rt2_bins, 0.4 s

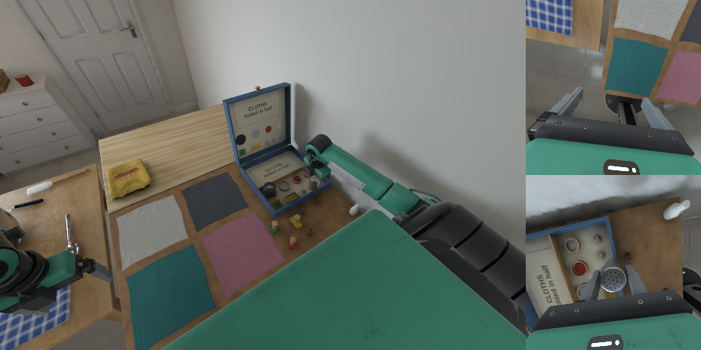R 483 -531 901, 0 -18 -98, -100 1 0, 47. L 419 253 1076, 1 0 -100, 1 -100 0, 110. Base. Head -31 49. Camera 121 -42 1577, 56 -34 -75, -52 -85 0

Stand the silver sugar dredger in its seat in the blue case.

0 175 162 128 128 128 128 160 128 128 128 128 128 128 0 128 128 128 128 128
